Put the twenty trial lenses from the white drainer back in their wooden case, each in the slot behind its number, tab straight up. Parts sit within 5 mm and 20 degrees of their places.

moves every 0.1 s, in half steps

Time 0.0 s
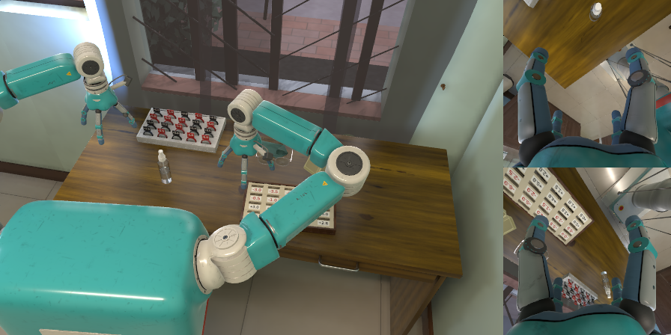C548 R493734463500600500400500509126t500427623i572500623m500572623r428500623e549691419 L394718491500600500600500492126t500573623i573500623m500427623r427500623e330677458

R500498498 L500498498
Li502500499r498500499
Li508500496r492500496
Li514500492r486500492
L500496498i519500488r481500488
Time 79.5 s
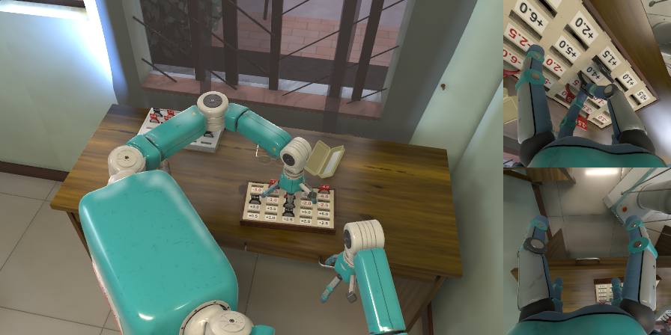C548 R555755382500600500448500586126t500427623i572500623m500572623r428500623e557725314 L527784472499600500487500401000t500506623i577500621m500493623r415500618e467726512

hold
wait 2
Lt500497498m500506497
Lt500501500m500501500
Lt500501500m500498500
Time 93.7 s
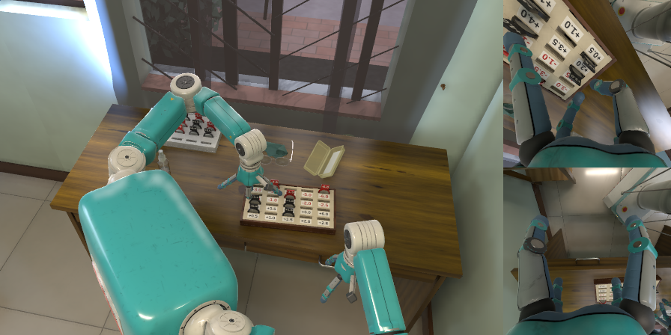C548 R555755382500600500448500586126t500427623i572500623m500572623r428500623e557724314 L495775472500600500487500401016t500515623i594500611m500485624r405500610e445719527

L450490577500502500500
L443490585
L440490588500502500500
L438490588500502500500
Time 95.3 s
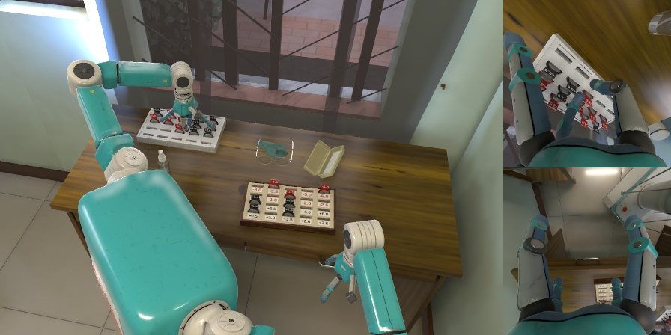C548 R555755382500600500448500586126t500427623i572500623m500572623r428500623e557724314 L439770546500600500481500402016t500515623i594500611m500485624r405500610e372704521

L448500553
L457502545
L470506529
L481512517
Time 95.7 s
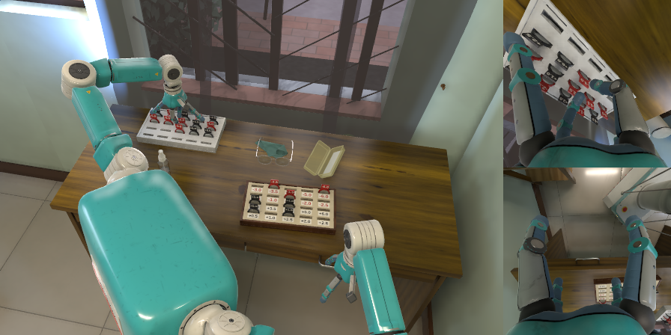C548 R555755382500600500448500586126t500427623i572500623m500572623r428500623e557724314 L430772556500600500480500402016t500515623i594500611m500485624r405500610e370702519

L490512509
hold
hold
hold
hold
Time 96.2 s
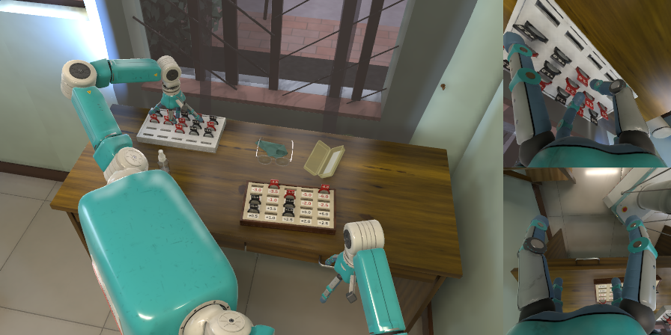C548 R555755382500600500448500586126t500427623i572500623m500572623r428500623e557724314 L428773557500600500480500402016t500515623i594500611m500485624r405500610e370702519

L500498498
hold
L500500502
L502506508
L503514512
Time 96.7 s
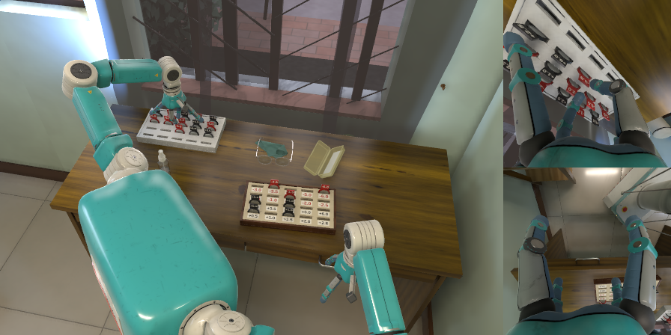C548 R555755382500600500448500586126t500427623i572500623m500572623r428500623e557724314 L429775558500600500480500402016t500515623i594500611m500485624r405500610e370703519

L503522512500502500500t500499500i502500498m500502500
L502528508t500495500m500506500
L501532504
L498528500t500495500m500506499
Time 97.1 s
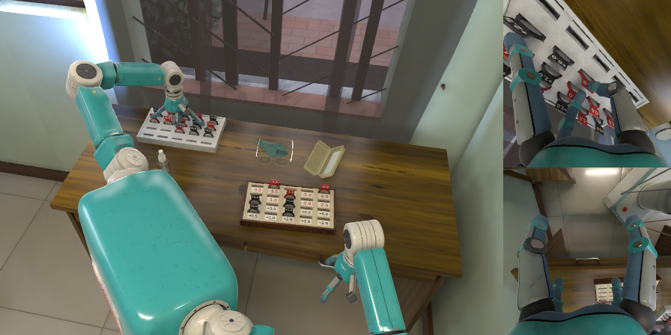C548 R555755382500600500448500586126t500427623i572500623m500572623r428500623e557724314 L430781560500600500479500402007t500511623i593500611m500490624r405500610e372705521

L498518498t500495500m500507499
L498510498t500495500i503500497
Lt500495500m500505500
Lt500497498i503500498m500505497r499500499
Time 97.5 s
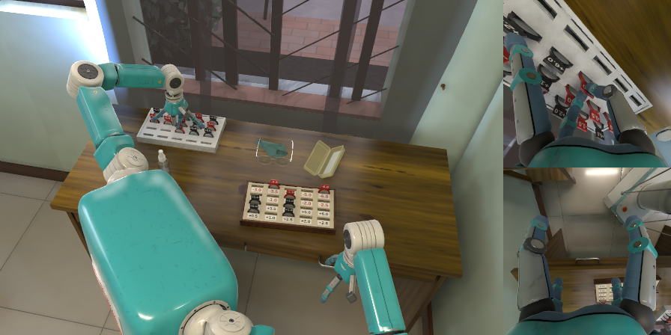C548 R555755382500600500448500586126t500427623i572500623m500572623r428500623e557724314 L429784560500600500479500402001t500507624i593500611m500493625r405500610e373705522

Lt500494496i501500500m500511493r501500501
Lt500494495i497500503m500511492r505500504
L500492500t500492495i494500505m500512493r506500505
L500484500i493500505m500511495r506500505
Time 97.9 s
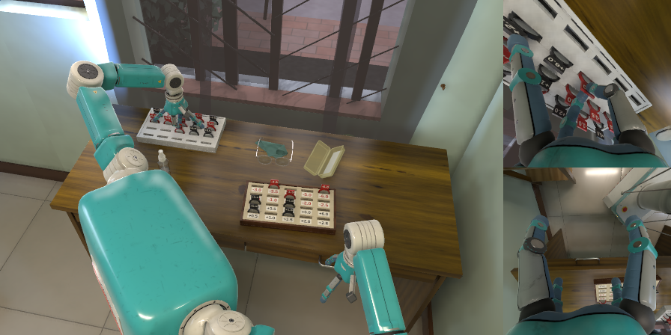C548 R555755382500600500448500586126t500427623i572500623m500572623r428500623e557724314 L429783560500600500479500402000t500507623i590500614m500494623r410500614e373705522

L500468498t500492496i494500504m500510495r505500504
L500452498i496500503m500511494
L503440495i495500503r503500502
L508432492
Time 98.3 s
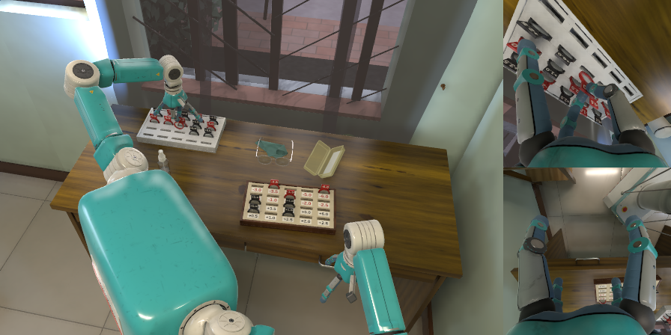C548 R555755382500600500448500586126t500427623i572500623m500572623r428500623e557724314 L430774560500600500479500402000t500507623i585500617m500494623r414500617e371703520

L518438481
L530454471i497500501r501500501
L546470457500498500500i497500502
L563484443i496500502
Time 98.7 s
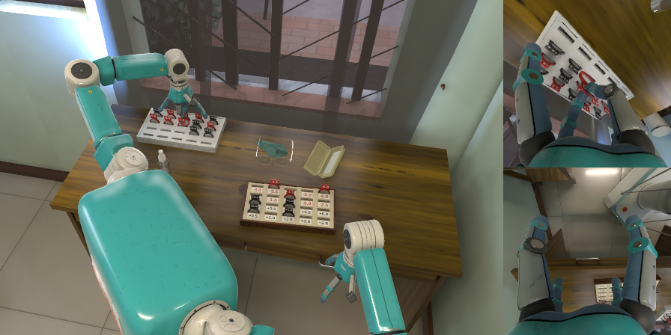C548 R555755382500600500448500586126t500427623i572500623m500572623r428500623e557724314 L436764553500600500480500402000t500507623i580500620m500494623r415500618e372703521

L571492435500498500500
L578498429500498500500
L580500426500496500500e554518531
L579502425i499500500r499500499
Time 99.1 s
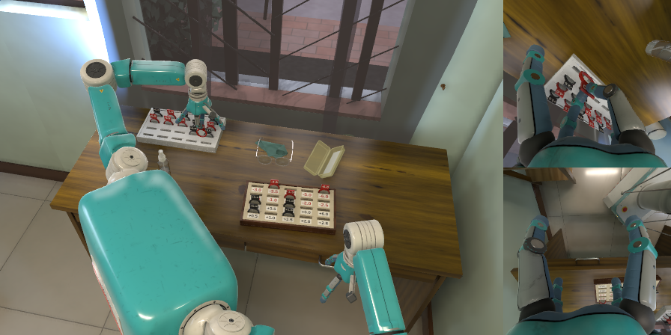C548 R555755382500600500448500586126t500427623i572500623m500572623r428500623e557724314 L455764536500600500482500402000t500507623i577500621m500494623r417500619e382707527

L579500425
L579502425500498500500
L580502428500496498500
L582502426500496498500
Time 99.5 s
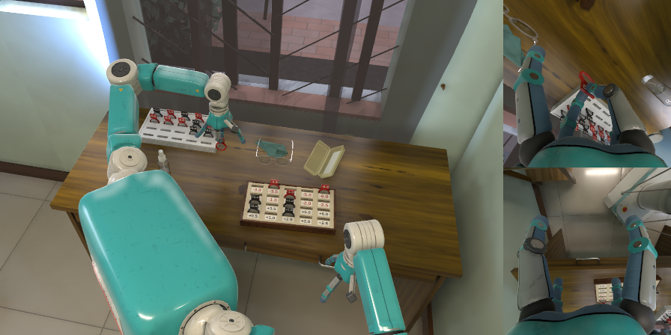C548 R555755382500600500448500586126t500427623i572500623m500572623r428500623e557724314 L471765522500600500484500401000t500507623i576500621m500494623r419500620e399711533

L580502426
L578500427500498500500
L576500427500496500500
L573500432e597504486
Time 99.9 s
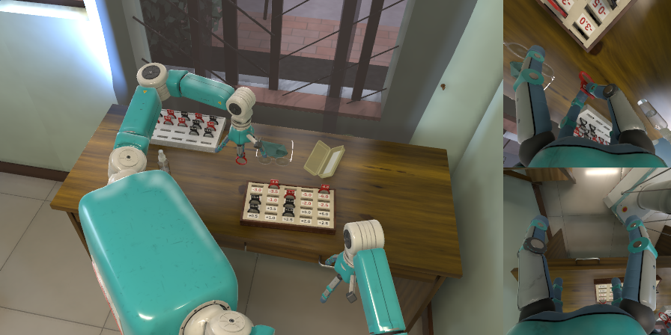C548 R555755382500600500448500586126t500427623i572500623m500572623r428500623e557724314 L490766504500600500486500401000t500507623i576500621m500494623r420500620e421715534

L564504440
L552510449
L537522463500498498500
L522530479
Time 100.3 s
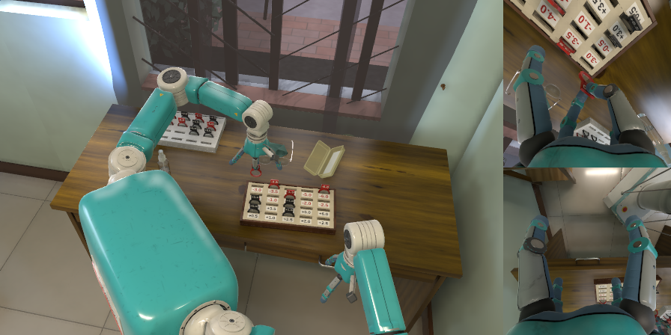C548 R555755382500600500448500586126t500427623i572500623m500572623r428500623e557724314 L501769495500600500487500401000t500507623i576500621m500494623r420500620e437717530

L510534490
L503530495
L498520498
L498508500
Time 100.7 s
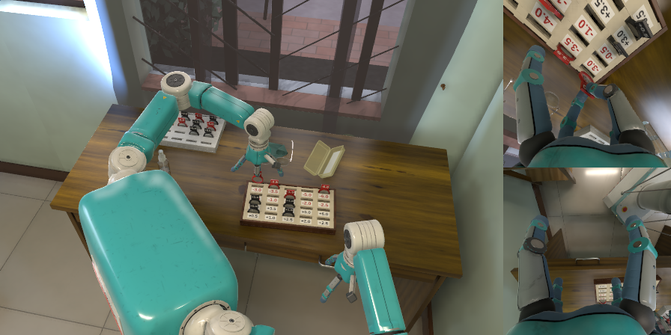C548 R555755382500600500448500586126t500427623i572500623m500572623r428500623e557724314 L502775494500600500487500401000t500507623i576500621m500494623r420500620e439721530

hold
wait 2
L498498498
L500502498
L500504498
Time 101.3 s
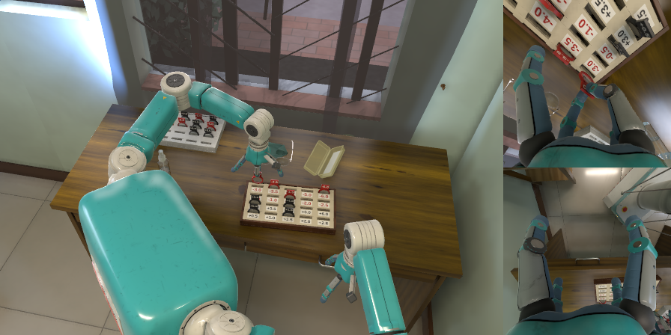C548 R555755382500600500448500586126t500427623i572500623m500572623r428500623e557724314 L502776494500600500487500401000t500507623i576500621m500494623r420500620e439721530

L500506498
L498508498
L498510498
L498508498
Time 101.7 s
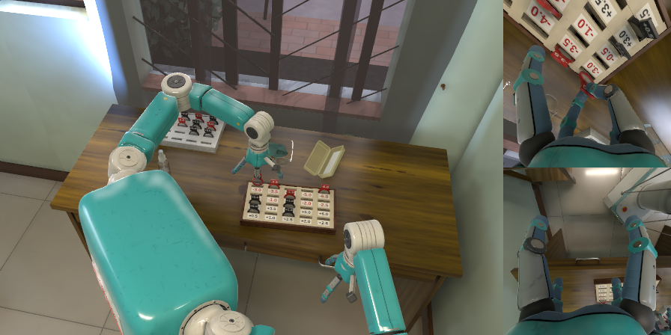C548 R555755382500600500448500586126t500427623i572500623m500572623r428500623e557724314 L502778494500600500487500401000t500507623i576500621m500494623r420500620e439722530

L500508498
L500508498
L498508500
L498508500
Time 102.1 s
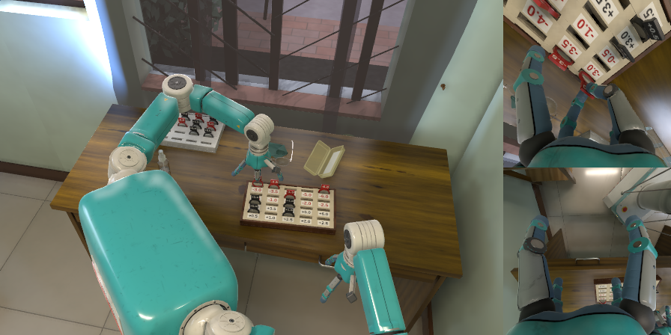C548 R555755382500600500448500586126t500427623i572500623m500572623r428500623e557724314 L502780493500600500487500401000t500507623i576500621m500494623r420500620e439724530

L498510500
L498510500
L500508500
L500506498
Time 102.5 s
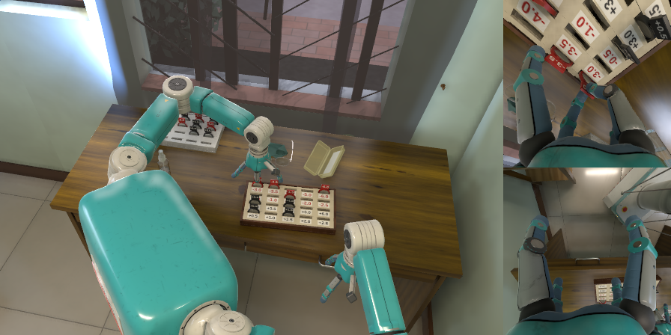C548 R555755382500600500448500586126t500427623i572500623m500572623r428500623e557724314 L502783494500600500487500401000t500507623i576500621m500494623r420500620e439725530

hold
L498500498
hold
hold
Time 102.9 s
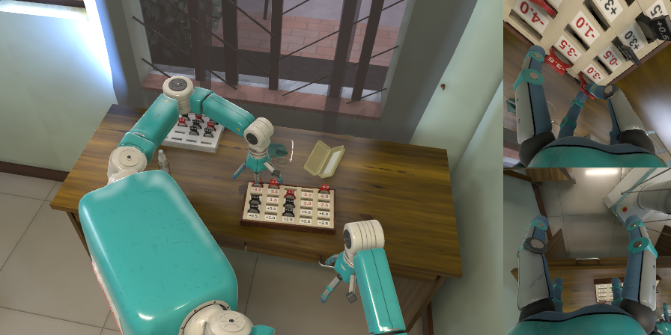C548 R555755382500600500448500586126t500427623i572500623m500572623r428500623e557724314 L502784494501600500487500401000t500507623i576500621m500494623r420500620e439725530

Lt500495497i499500500m500509495r497500498
Lt500498499m500503498r499500499
Lt500501500i501500500m500499500r499500500
Lt500502500i501500500m500498500r499500500
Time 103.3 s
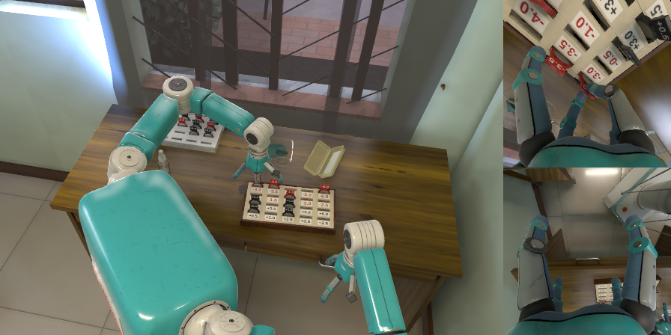C548 R555755382500600500448500586126t500427623i572500623m500572623r428500623e557724314 L502784494501600500487500401001t500508623i576500621m500493623r421500621e439725530

Lt500503500m500497500
Lt500504500m500496500
Lt500505500i509500495m500494500r494500496
Lt500503500i513500492r489500492
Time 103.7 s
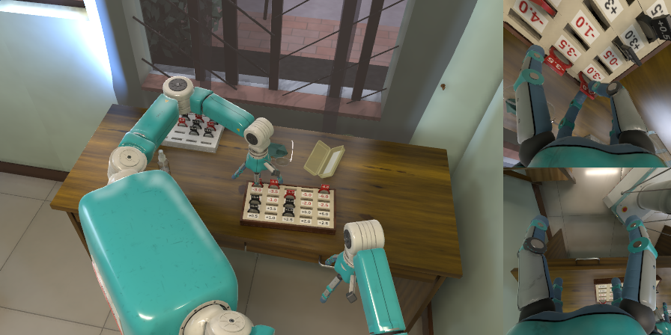C548 R555755382500600500448500586126t500427623i572500623m500572623r428500623e557724314 L502784494500600500487500401009t500512623i578500621m500490623r420500621e439725530

Lt500501500i513500492m500497500r490500493
Li512500492r487500490
Lt500502500m500498500r490500492
L500488500i505500496r492500494
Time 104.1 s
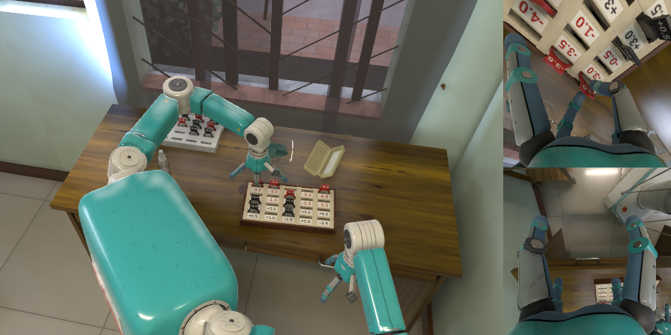C548 R555755382500600500448500586126t500427623i572500623m500572623r428500623e557724314 L502784494500600500487500401014t500514623i594500611m500487623r411500615e439725530

L498478500
L495464503m500499500
L490456509i501500499r497500497
L478462519r497500497
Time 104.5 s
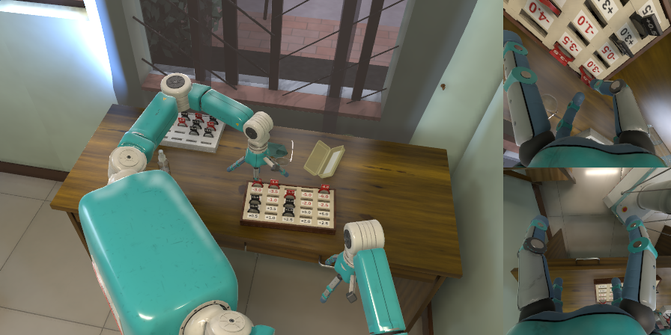C548 R555755382500600500448500586126t500427623i572500623m500572623r428500623e557724314 L501778495501600500487500401017t500515623i596500609m500485623r407500611e437722530

L464472533500502502500r497500497
L448480551
L435486564500502500500
L424486573500502500500
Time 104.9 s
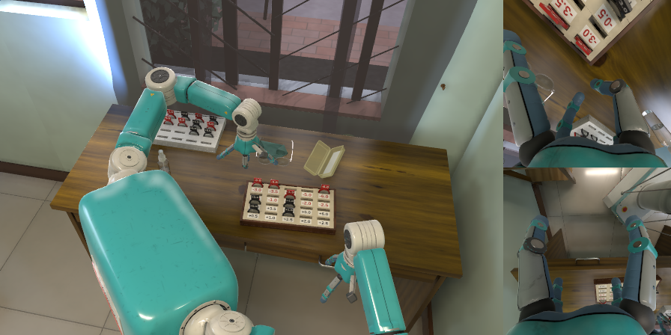C548 R555755382500600500448500586126t500427623i572500623m500572623r428500623e557724314 L491774505500600500486500401017t500515623i596500609m500485623r407500611e424719534

L421486577500504500500
L421486577e403474497
L420486580500502500500e403470489
L420488580500504500500
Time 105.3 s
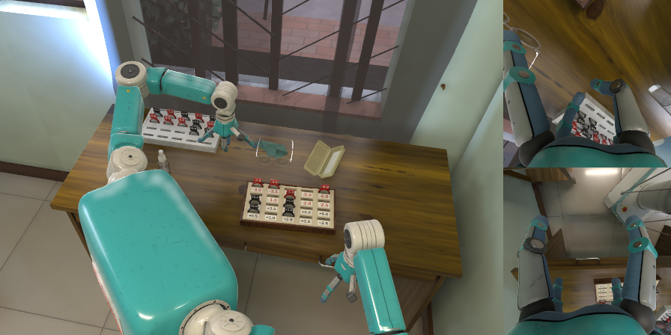C548 R555755382500600500448500586126t500427623i572500623m500572623r428500623e557724314 L474771523500600500484500401017t500515623i596500609m500485623r407500611e402714534

L420492580
L420492580500502500500
L419494578500504502500
L426496572
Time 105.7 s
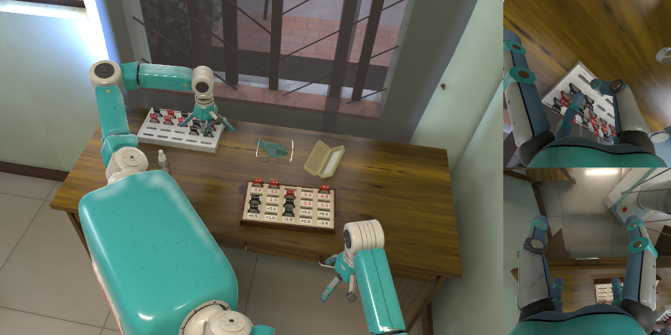C548 R555755382500600500448500586126t500427623i572500623m500572623r428500623e557724314 L458770538500600500482500402017t500515623i596500609m500485623r407500611e385709529

L435498566500502500500
L446500553
L458504540
L473508527
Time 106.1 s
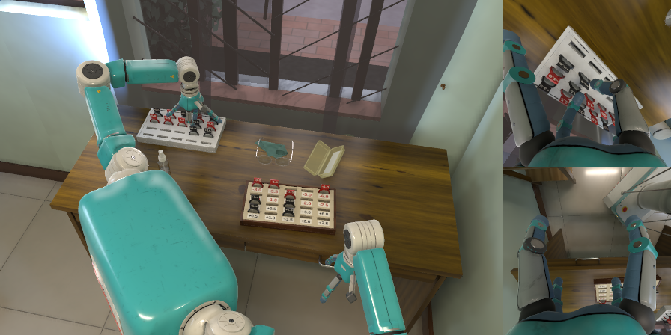C548 R555755382500600500448500586126t500427623i572500623m500572623r428500623e557724314 L444770552500600500480500402017t500515623i596500609m500485623r407500611e378707525

L485512514
L493510506
hold
hold
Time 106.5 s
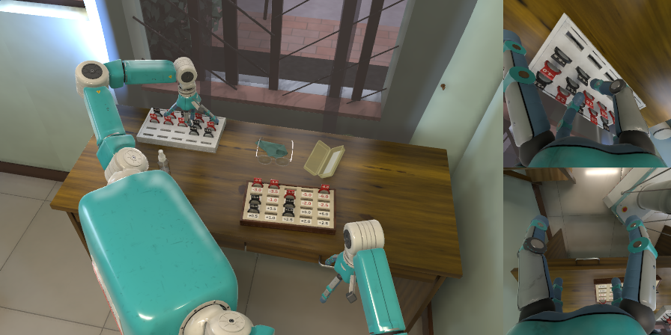C548 R555755382500600500448500586126t500427623i572500623m500572623r428500623e557724314 L442773554500600500480500402017t500515623i596500609m500485623r407500611e377707525

hold
L500498498500502500500
hold
hold
L499502506
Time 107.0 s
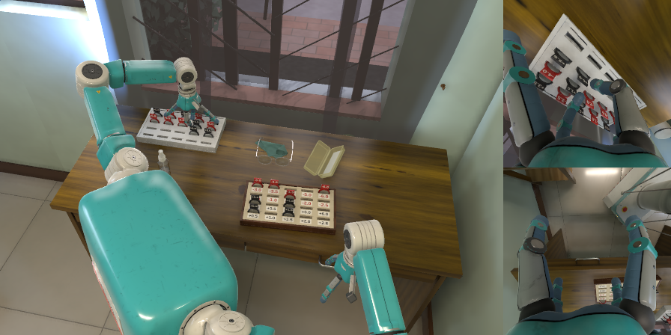C548 R555755382500600500448500586126t500427623i572500623m500572623r428500623e557724314 L442773554500600500479500402017t500515623i596500609m500485623r407500611e377707525

L503510512
L503520512
L502526510t500495500m500505500r497500497
L499530506
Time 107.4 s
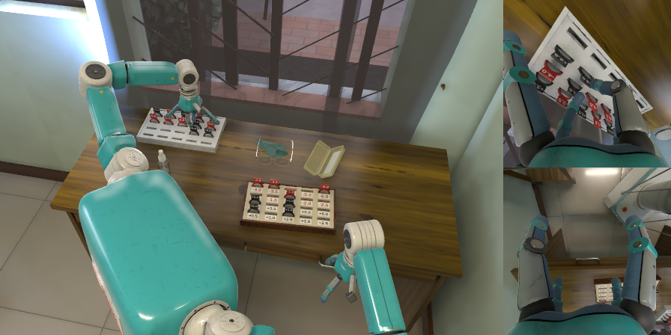C548 R555755382500600500448500586126t500427623i572500623m500572623r428500623e557724314 L443777557500600500480500402015t500515623i596500609m500486623r407500611e379709526

L498532502t500494500m500506500
L500526500t500494500m500506500
L500516498t500494500m500506500
L500506498t500494500m500506500
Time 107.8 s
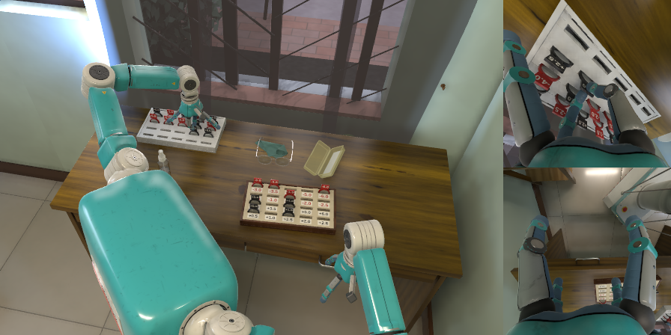C548 R555755382500600500448500586126t500427623i572500623m500572623r428500623e557724314 L443783557500600500480500402003t500508624i596500609m500491624r407500611e380710527

Lt500498498m500505497r497500497
L498498500t500495495i497500503m500510493r499500499
L498498500t500494495i495500504m500512492r502500502
Lt500492496i495500504r504500503
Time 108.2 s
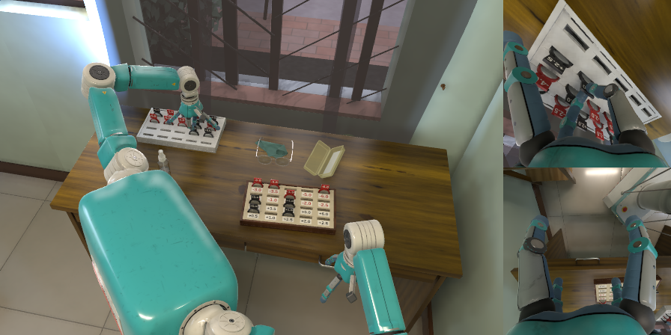C548 R555755382500600500448500586126t500427623i572500623m500572623r428500623e557724314 L443784557500600500480500402000t500507623i594500611m500494623r409500613e380710527

L500488498i495500504m500510495r505500503
L500478500i495500504r504500503
L500460500i495500504r506500504
L502446498i494500504m500511494r506500504
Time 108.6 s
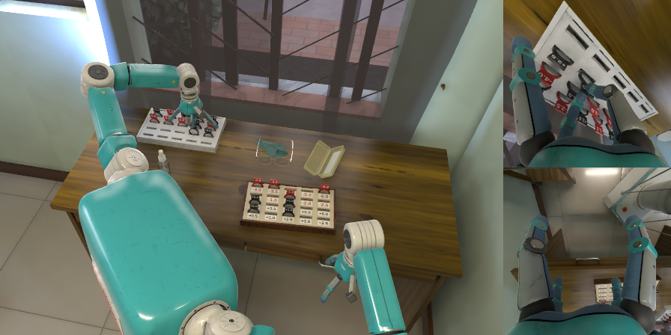C548 R555755382500600500448500586126t500427623i572500623m500572623r428500623e557724314 L443779557500600500480500402000t500506623i588500615m500493624r414500617e379709527

L506434492r503500502
L515430486r502500501
L529440475i497500502
L545456463i496500502
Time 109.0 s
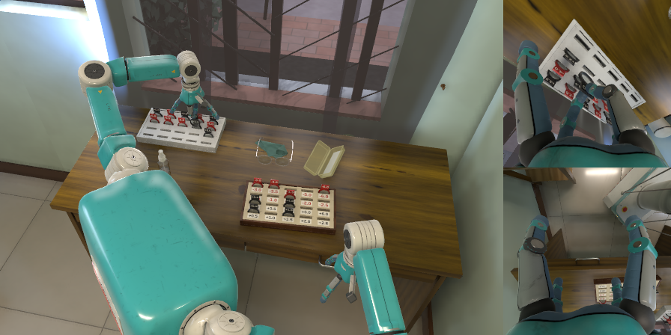C548 R555755382500600500448500586126t500427623i572500623m500572623r428500623e557724314 L446767555500600500480500402000t500506623i584500618m500493624r418500619e380708526

L564472448r502500501
L578480439500498500500e554508522
L585484433i497500501r502500501
L587486431502498500500
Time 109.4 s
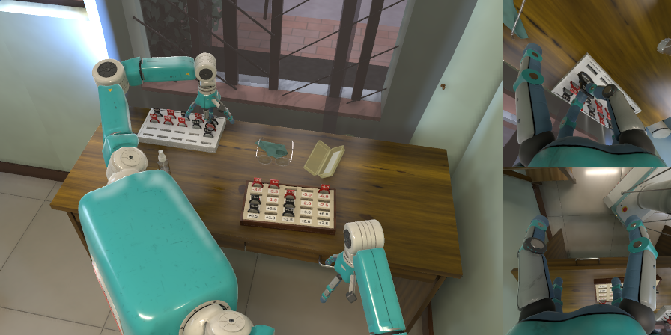C548 R555755382500600500448500586126t500427623i572500623m500572623r428500623e557724314 L463761542500600500480500402000t500506623i579500620m500493624r420500620e391710531

L585490431500498500500i497500501r502500501
L587486431500498500500
L589486431
L587486431500498500500e592502500
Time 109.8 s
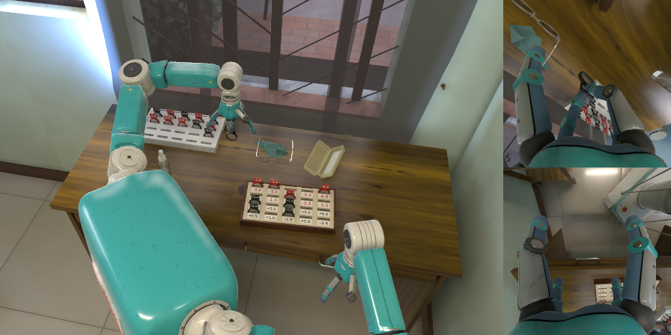C548 R555755382500600500448500586126t500427623i572500623m500572623r428500623e557724314 L480759528499600501482500402000t500506623i576500621m500493624r421500621e411713534

L585488431
L586488429500498498500
L586492429500498498500
L587494431
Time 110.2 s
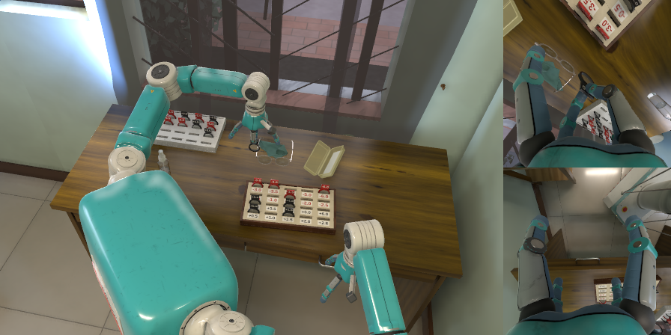C548 R555755382500600500448500586126t500427623i572500623m500572623r428500623e557725314 L501757511500600500483500401000t500506623i576500621m500493624r421500621e432713531

L587498431502498500500
L587500431
L587504431500498498500
L587506431500498498500
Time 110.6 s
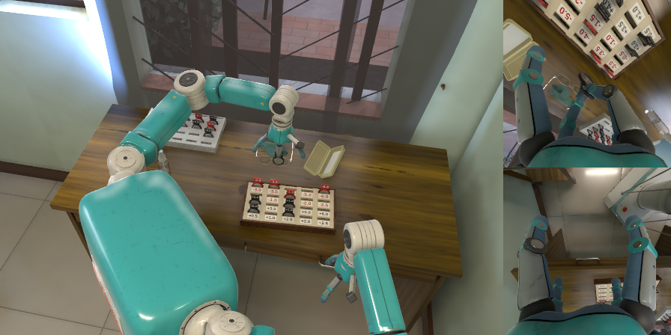C548 R555755382500600500448500586126t500427623i572500623m500572623r428500623e557725314 L518758498499600501484500401000t500506623i576500621m500493624r421500621e454714521

L585510431500498498500
L585512431500498498500
L585518431
L583522432502498500500
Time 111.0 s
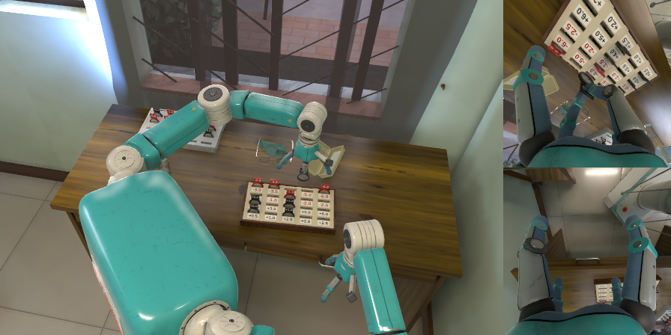C548 R555755382500600500448500586126t500427623i572500623m500572623r428500623e557725314 L540761481499600500486500401000t500506623i576500621m500493624r421500621e472716505

L573526440
L561530451500498498500
L544538467
L526542480
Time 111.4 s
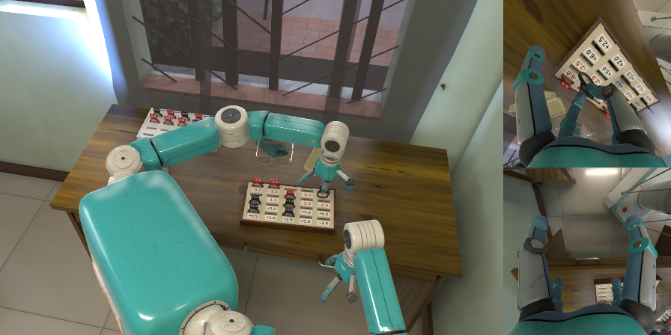C548 R555755382500600500448500586126t500427623i572500623m500572623r428500623e557725314 L553769471499600500488500401000t500506623i576500621m500493624r421500621e483720486

L512538489
L503528497
L500514500
L498502500
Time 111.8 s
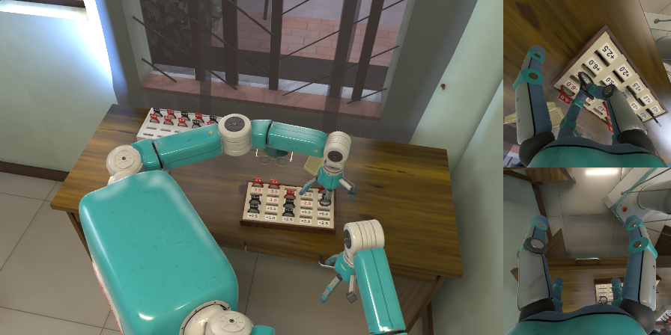C548 R555755382500600500448500586126t500427623i572500623m500572623r428500623e557725314 L555776469500600500488500401000t500506623i576500621m500493624r421500621e484724484

hold
L498498498
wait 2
L498496500
hold
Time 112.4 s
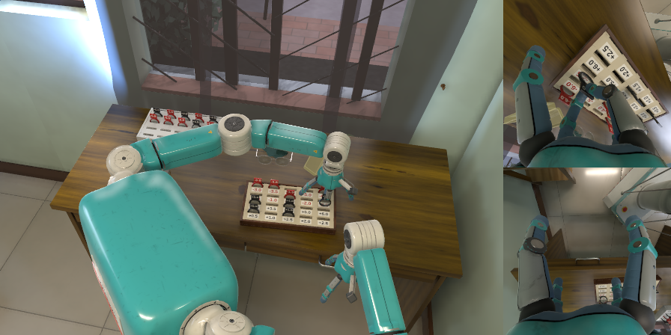C548 R555755382500600500448500586126t500427623i572500623m500572623r428500623e557725314 L555776469500600500488500401000t500506623i576500621m500493624r421500621e484724484

hold
L497500495
L496504493
L497506495
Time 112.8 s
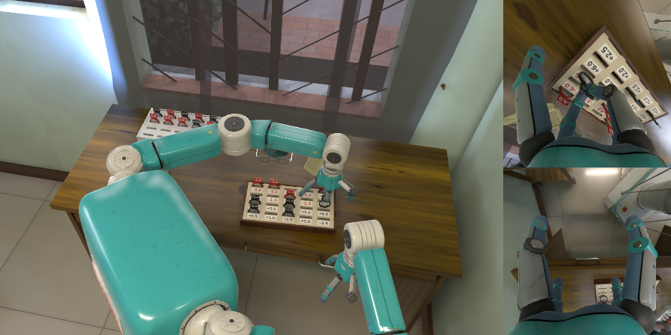C548 R555755382500600500448500586126t500427623i572500623m500572623r428500623e557725314 L555777469500600500488500401000t500506623i576500621m500493624r421500621e484724484

L499508496
L499508496
L498508498
L498508500
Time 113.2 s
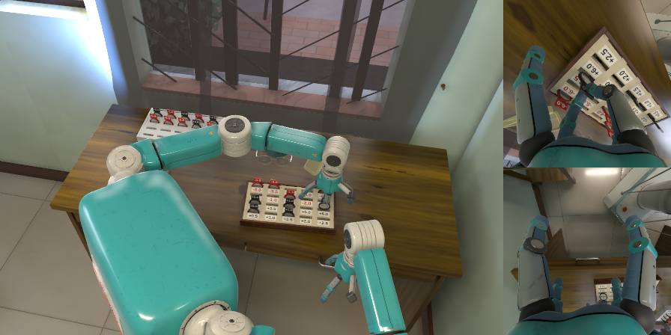C548 R555755382500600500448500586126t500427623i572500623m500572623r428500623e557725314 L555779468500600500488500401000t500506623i576500621m500493624r421500621e484726484

L498508500
L500508498
L500508498
L498508500
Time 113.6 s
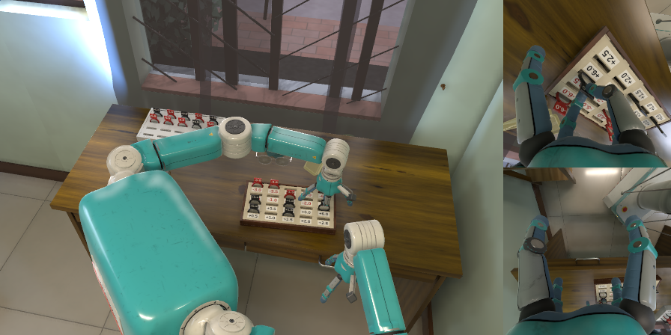C548 R555755382500600500448500586126t500427623i572500623m500572623r428500623e557725314 L555782468500600500488500401000t500506623i576500621m500493624r421500621e484727484

L498508500
L498508500
L500508498
hold
